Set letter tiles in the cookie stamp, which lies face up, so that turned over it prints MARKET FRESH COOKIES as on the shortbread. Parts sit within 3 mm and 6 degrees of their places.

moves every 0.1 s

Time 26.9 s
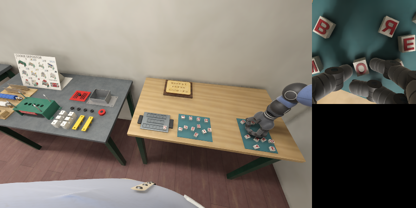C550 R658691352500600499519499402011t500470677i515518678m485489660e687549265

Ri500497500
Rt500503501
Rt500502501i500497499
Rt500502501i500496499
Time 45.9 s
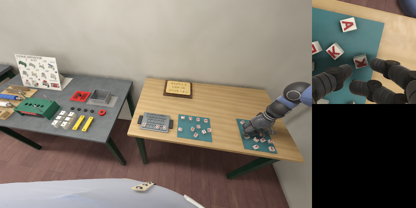C550 R649685346499600499400499503012t500470677i515518678m485489660e688546261

hold
hold
R499505501
R499512502500501500500
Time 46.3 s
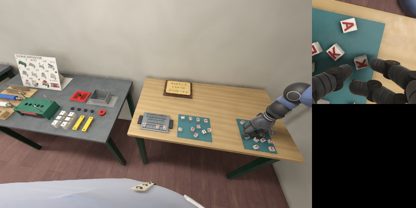C550 R649686347499600500400499503012t500470677i515518678m485489660e688546261

R498514501
R498512500
R498509499
R499505499
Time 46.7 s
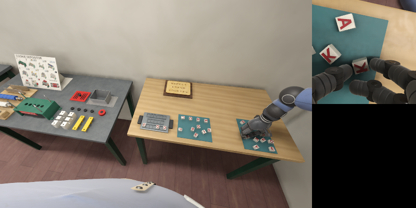C550 R649692347499600499400499504012t500470677i515518678m485489660e687550263

hold
R498500499
Rt500501499
hold
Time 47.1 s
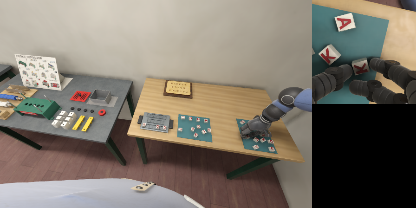C550 R649693347499600500400499504012t500470676i515518678m485489660e687550263

Rt500501500i500497500
Rt500503501
Rt500502501i500497499
Rt500502501i500496499
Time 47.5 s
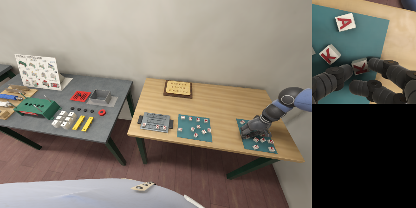C550 R649692347499600500400499504009t500470677i515515677m485489660e687550263

hold
Ri500497499
Ri500497499
hold
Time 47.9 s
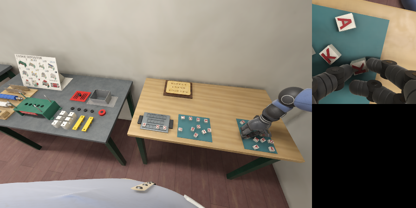C550 R649692347500600500400500504008t500471678i515513677m485489660e687550263

Ri500497500
hold
hold
Rt500501500i500496499
